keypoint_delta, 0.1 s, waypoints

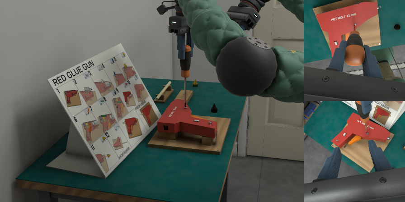R 218 305 1308, -61 71 -36, -46 5 88, 50. L 95 337 1280, -2 100 -1, 68 2 73, 28. Base. Camera 594, -1 36 93, 100 3 0

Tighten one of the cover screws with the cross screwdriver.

R500500500500500500501500501 L499499500484500496518501502 B500500500
